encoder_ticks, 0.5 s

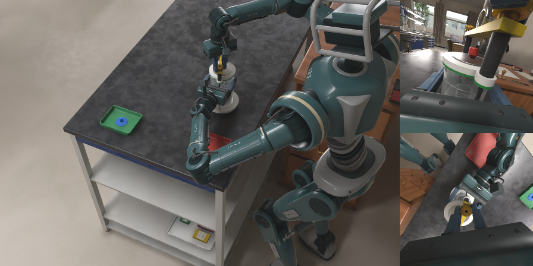R joints 107 -7 -93 63 -72 93 -89, 458 105 256, 0 0 -100, 34 94 0, 24. L joints 48 50 -73 100 -1 25 -120, 490 54 148, 34 -94 1, -94 -34 0, 89. Torso joints 397. Base. Camera -423 1081 1415, 47 -46 -76, -72 -69 -3
3269,1965,990,2768,1225,3110,1031,24,2596,2621,1216,3181,2041,2336,686,89,397,0,0,2048

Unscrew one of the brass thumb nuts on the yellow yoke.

3242,1964,1029,2763,1184,3140,488,14,2600,2623,1212,3183,2039,2335,690,80,397,0,0,2048
